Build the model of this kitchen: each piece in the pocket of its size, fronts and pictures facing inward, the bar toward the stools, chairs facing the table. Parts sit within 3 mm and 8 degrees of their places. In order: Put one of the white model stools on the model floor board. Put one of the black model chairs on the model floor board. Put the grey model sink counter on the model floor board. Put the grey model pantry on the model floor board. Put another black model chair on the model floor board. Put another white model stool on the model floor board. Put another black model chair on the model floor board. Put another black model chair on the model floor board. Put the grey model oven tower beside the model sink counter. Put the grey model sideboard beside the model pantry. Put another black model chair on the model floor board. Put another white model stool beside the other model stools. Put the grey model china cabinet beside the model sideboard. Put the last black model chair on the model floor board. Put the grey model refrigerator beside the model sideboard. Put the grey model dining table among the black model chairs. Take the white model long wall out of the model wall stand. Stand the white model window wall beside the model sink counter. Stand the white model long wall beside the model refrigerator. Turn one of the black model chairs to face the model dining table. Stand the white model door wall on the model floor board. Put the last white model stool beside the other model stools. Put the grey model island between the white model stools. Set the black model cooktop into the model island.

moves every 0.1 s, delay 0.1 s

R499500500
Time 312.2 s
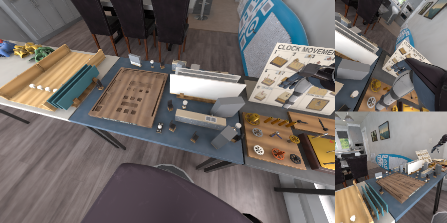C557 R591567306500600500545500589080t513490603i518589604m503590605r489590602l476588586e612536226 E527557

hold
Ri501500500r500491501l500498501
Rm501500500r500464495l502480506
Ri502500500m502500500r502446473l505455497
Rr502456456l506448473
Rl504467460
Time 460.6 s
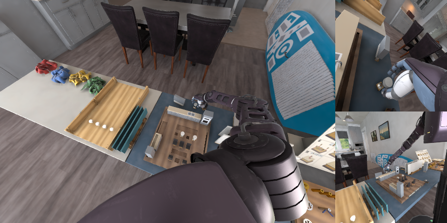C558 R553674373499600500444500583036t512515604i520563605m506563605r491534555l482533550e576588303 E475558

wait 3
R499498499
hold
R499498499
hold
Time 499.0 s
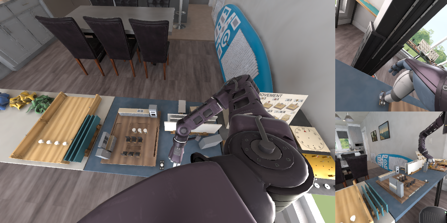C558 R512657272500600493470494405054t513506604i520572606m505572605r491534555l482534549e565576318 E475558

hold
R512501506501497500500e514499493
R526502514501493500500e524495489
R540504521501489500500
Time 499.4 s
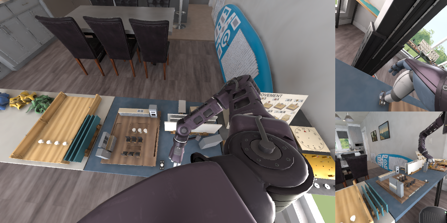C558 R514658273500600494472494404054t513506604i520572606m505572605r491534555l482534549e567576316 E475558

R547505525502487500500
R551505528502486500500
R553504529502486500500
R553504529502486500500
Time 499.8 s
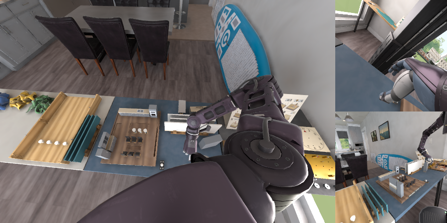C558 R533659283500600496489496401054t513506604i520572606m505572605r491534555l482534549e579570311 E475558

R553505529502485500500
R552504528502485499500
R550504526502486499500
R541503522502489500500
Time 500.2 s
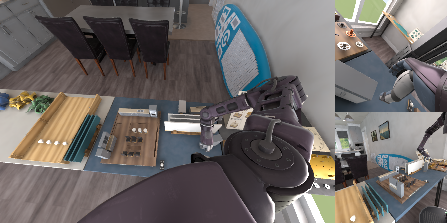C558 R556661296500600498510498401054t513506604i520572606m505572605r491534555l482534549e587566305 E475558

R529502516502492500500
R515501508501495499500
hold
R499500500
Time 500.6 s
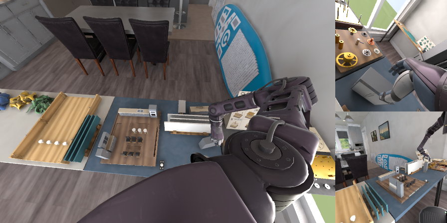C558 R569662303499600500522500402054t513506604i520572606m505572605r491534555l482534549e589564302 E475558

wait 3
R499500500
hold
R499500500
hold
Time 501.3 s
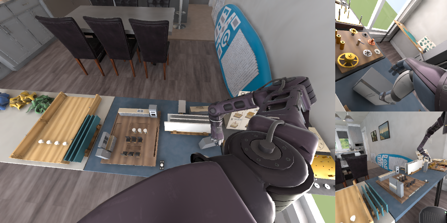C558 R569663303500600500522500403054t513506604i520572606m505572605r491534555l482534549e589564303 E475558

hold
R498513499500499500500
R497526499
R498528500
R499522500
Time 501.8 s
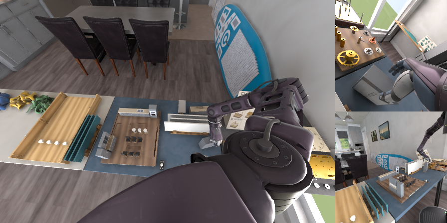C558 R569668303500600499523499403054t513506604i520572606m505572605r491534555l482534549e586568305 E475558

R499512500
R499503499501499500500
R499499499
hold
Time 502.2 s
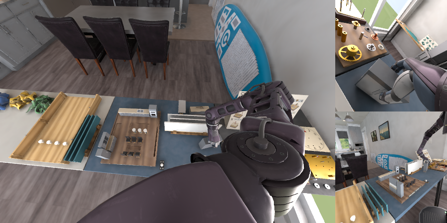C558 R569674303500600500524500403054t513506604i520572606m505572605r491534555l482534549e583572306 E475558

Rt500506500i499495500m500494500l501499501
Rt500512500i499489500m500488500
Rt500507500i500492500m500492500
Rt500508499i500497499m500497499
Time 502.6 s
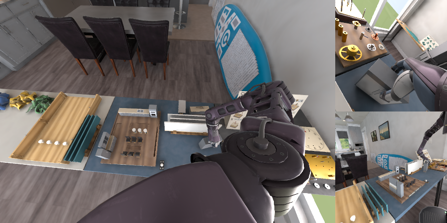C558 R569674303500600500524500403044t513511605i520568606m505567605r492534555l482533550e583572306 E475558

Rt501517497i499495499m500494498r500500498l500500498
Rt502527493i499489498m500489497
R498498499500501500500t503527492i499487498m500487496r500500497l501500498
R491489500500503500500t503529491i499484497m499483495l501500498
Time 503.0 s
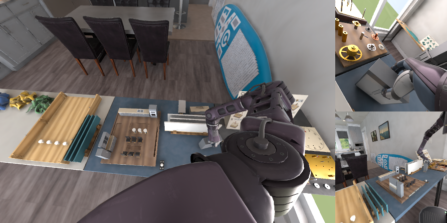C558 R569674303500600500524500403037t512516604i520565605m505565605r492534554l482533549e583572306 E475558

R481480501500506500500m499483495r500500498
R467474502500511500500r500500498l500500498
R454471502500515500500r500500498l500500498
R447472503500517500500e493492509
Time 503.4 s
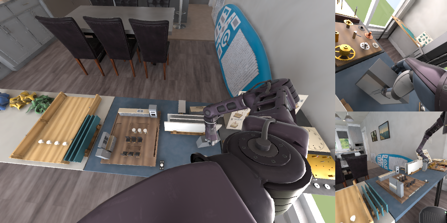C558 R561667303500600500515500401036t513516604i520564605m505564605r492534552l483533547e584569306 E475558

R445474504499518500500r500500498l500501498
R445475504499518500500
R445476504500519501500
R444476503500519501500t502529491m500485496r500501498l500501499
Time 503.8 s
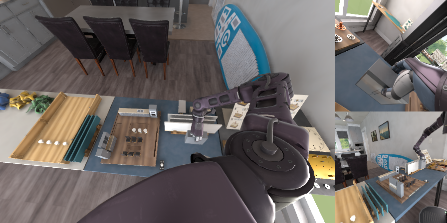C558 R539656305501600500489500401036t513515605i520564605m505564605r492534549l482534544e581566310 E475558

R446476503500518500500e483497513
R445476503500518500500e480494515
R444476503500519501500t502527492i499486498m499486496r500501499l500501499
R444476503500519501500t502526492i499487497
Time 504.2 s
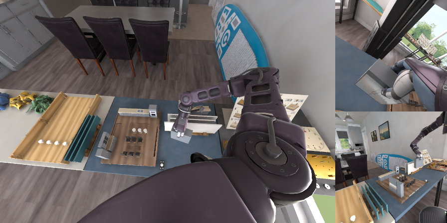C558 R515646307501600500463500407036t513515605i520564605m505564605r492534548l482535543e573565316 E475558

R446476503500518500500
R445476503500518500500t502525493m500487496r499501500
R445476503500518501500t501524493i499488498e469491514
R445476503500519501500t502525493
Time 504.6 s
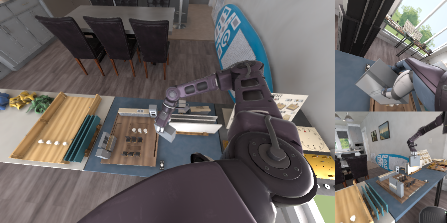C558 R492637309501600500439500421036t513515604i520564605m505564605r492535547l482535543e562564322 E475558

R446476503500519501500
R445476503500519501500
R445476503500518500500e460483509
R445476503501518500500e458479507
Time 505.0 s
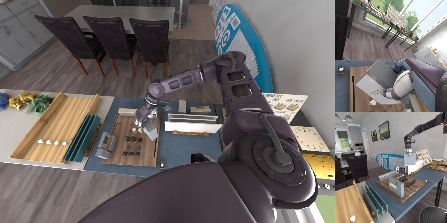C558 R469627310500600499420500440036t513515604i520564605m505564605r491536547l482535543e548559327 E475558

R445476503501519500500e458479504
R445476503501519501500e456479501
R446475503501518501500e456481497
R445475504500518501500e453479493
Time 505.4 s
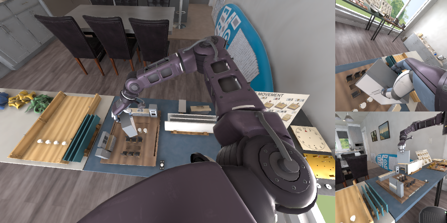C558 R446616312501600499407500464036t513515604i520564605m505564605r491536547l482535543e529550329 E475558

R446477503500519500500e455483490
R447476503501519500500e456486487
R450477503501517501500e457485484
R459482503501514501500e463488484
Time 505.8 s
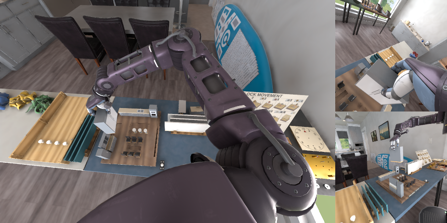C558 R423607314501600499400500490036t513515604i520564605m505564605r491536547l482535543e509544325 E475558

R470486502501510501500e473493487
R485492501501505500500e487498493
R496496501501502500500
hold
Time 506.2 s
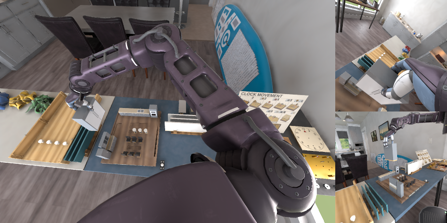C558 R410601315500600499400500505036t513515604i520564605m505564605r491536547l482535543e498540320 E475558

hold
hold
hold
R500499498
R501499498
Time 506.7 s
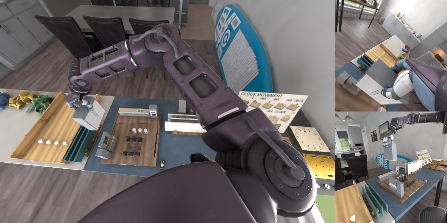C558 R410601315500600500400500505036t513515604i520564605m505564605r491536547l482535543e498540320 E475558

hold
hold
hold
B504500500
B515498500
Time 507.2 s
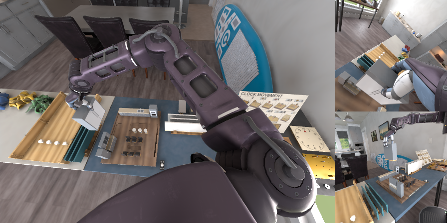C558 R410601315500600500400500505036t513515604i520564605m505564605r491536547l482535543e498540320 E475558

B528497500
B535496500
B532496500
R499500501 B519498500
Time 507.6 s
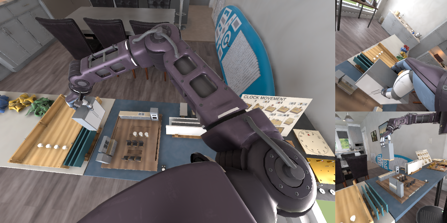C558 R410601315500600500400500505036t513515604i520564605m505564605r491536547l482535543e497540321 E475558

hold
hold
hold
hold
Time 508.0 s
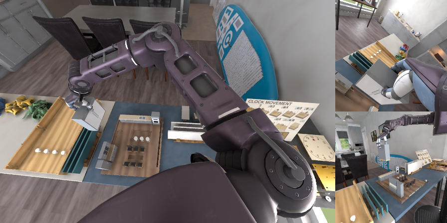C558 R411601314500600500400500505036t513515604i520564605m505564605r491536547l482535543e498539319 E475558

hold
hold
hold
hold
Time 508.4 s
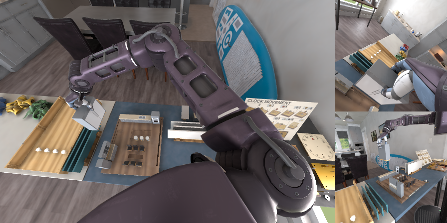C558 R410602315500600499400500505036t513515604i520564605m505564605r491536547l482535543e498540319 E475558

hold
hold
R500500500
R500504499e500504500
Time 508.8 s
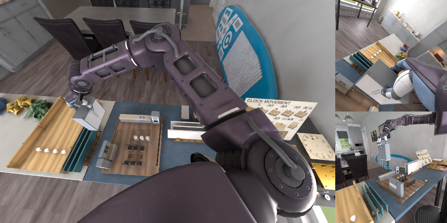C558 R410601315500600500400500505036t513515604i520564605m505564605r491536547l482535543e498540320 E475558

R500510498e500511500
R500517497e500518500
R500522498e500522500
R500524499e500523500
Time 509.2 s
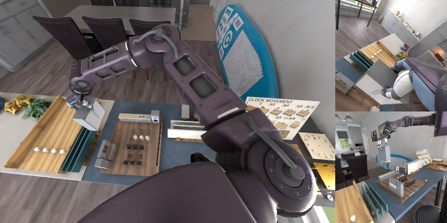C558 R410602315500600500400500505036t513515604i520564605m505564605r491536547l482535543e498541320 E475558

R500521499e500522500
R500520498e500521500
R500519498e500520500
R500517499e500518500
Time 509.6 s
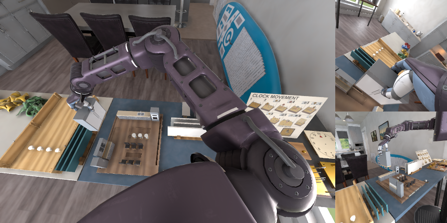C558 R410603315500600500400500505036t513515604i520564605m505564605r491536547l482535543e498541320 E475558

R500517499e500518500
R500517499e500518500
R500517498e500518500
R500515498e500517500
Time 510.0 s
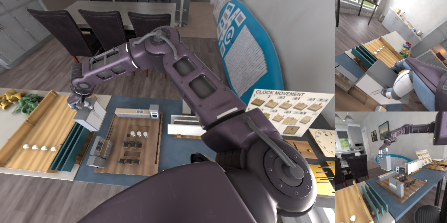C558 R410604315500600500400500505036t513515604i520564605m505564605r491536547l482535543e498541320 E475558

R501514498e501516500
R501510499e501514500
R500504499
hold
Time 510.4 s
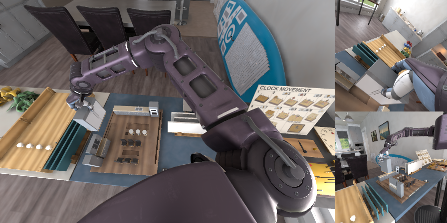C558 R410602315500600500400500505036t513515604i520564605m505564605r491536547l482535543e498540320 E475558

hold
hold
hold
R500502499
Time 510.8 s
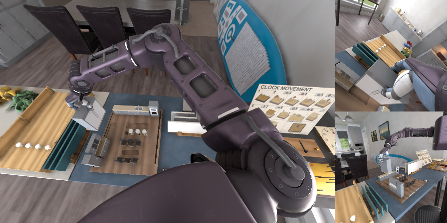C558 R410601315500600500400500505036t513515604i520564605m505564605r491536547l482535543e498540320 E475558

R499507500
R499517500
R499528499
R499542499
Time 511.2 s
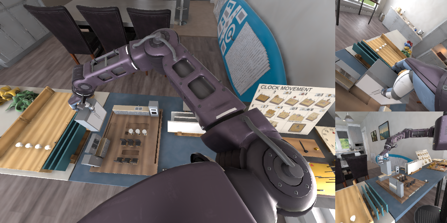C558 R410607315500600500400500505036t513515604i520564605m505564605r491536547l482535543e497543320 E475558

R500551499e491531496
R500551499
R500545499e496537494
R500534499e500533495
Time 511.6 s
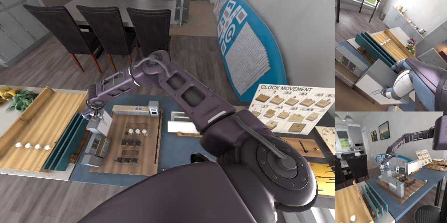C558 R410628315500600499400500505036t513515604i520564605m505564605r491536547l482535543e494555318 E475558

R501522499e501524496
R500510499
R500502499
hold
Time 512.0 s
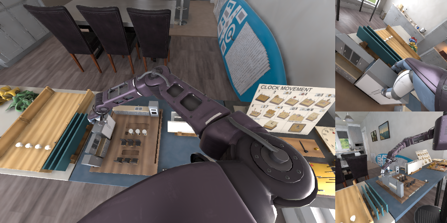C558 R410636315500600500400500505036t513515604i520564605m505564605r491536547l482535543e494566316 E475558

hold
R500502499
R501506500e501510499
R500506500e502512498
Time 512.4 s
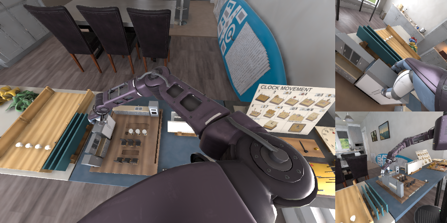C558 R410637315500600500400500505036t513515604i520564605m505564605r491536547l482535543e494566316 E475558

R500503500500500500500e501510498
R500502499e500504499
R500503499
hold
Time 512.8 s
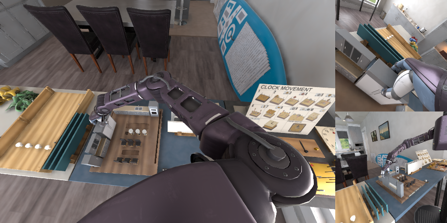C558 R410639316500600500400500505036t513515604i520564605m505564605r491536547l482535543e495570315 E475558

hold
hold
R500501499t501513498i499494499m500493498
R500503499t499500500i500499500m500499500e501507498
Rt500498500i500502500m500502500
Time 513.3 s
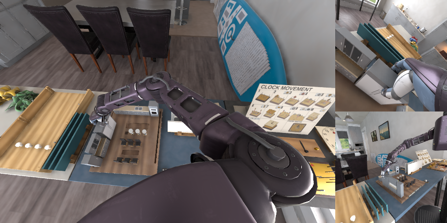C558 R409640316500600500400500505037t513514605i520564605m505564605r491536547l482535543e494571315 E475558

Rt500497500i500505500m500505500
Rt500493500i500508500m500507500r500500501l500500501
Ri500505500r500499504l501497503
Rt500497500i500501500m500502500r500499503l500499503
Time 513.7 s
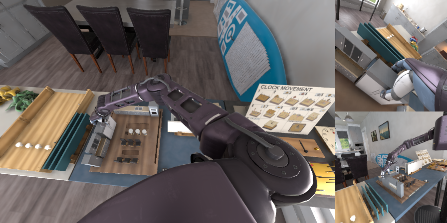C558 R409641316500600499400500505048t512509605i520571606m505570605r491536548l481535543e495572315 E475558

R500494499t500491500i500508500m500508500r500499505l501498505
R500481499t500491500i500509500m500509500r500500503
R504472500r500501503l501499503
R511472503r500500502
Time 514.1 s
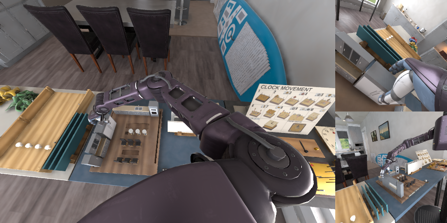C558 R410636316500600500400500505066t512500605i520579606m506578606r491535553l482533548e495570316 E475558

R523478508l500500501
R540487515l500500501
R552494519r500499501e549490520
R557497521e553489517
